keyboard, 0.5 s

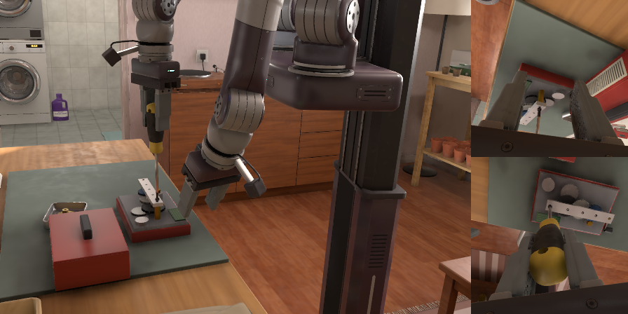R -148 241 931, 0 100 0, -71 0 70, 32. L -53 362 811, -29 88 37, -79 -1 -61, 50. Base. Camera 1331, 1 31 95, 100 -4 0

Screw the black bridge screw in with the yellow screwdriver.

R> f3 e37 x32
